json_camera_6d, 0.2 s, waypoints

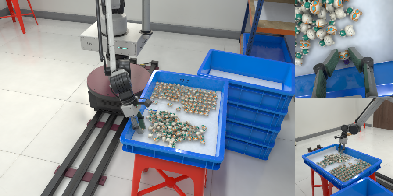R -26 142 1228, 33 82 47, -29 56 -77, 22. Base. Camera 1324, 1 -81 -59
{"arm": {"position": [-0.026, 0.142, 1.228], "rotation": [0.898, -0.118, -0.424, -0.293, 0.560, -0.775], "gripper": 0.022}, "base": [0.000, 0.000, 0.000]}

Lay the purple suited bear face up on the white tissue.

{"arm": {"position": [-0.026, 0.123, 1.214], "rotation": [0.898, -0.117, -0.424, -0.293, 0.560, -0.775], "gripper": 0.017}, "base": [0.000, 0.000, 0.000]}
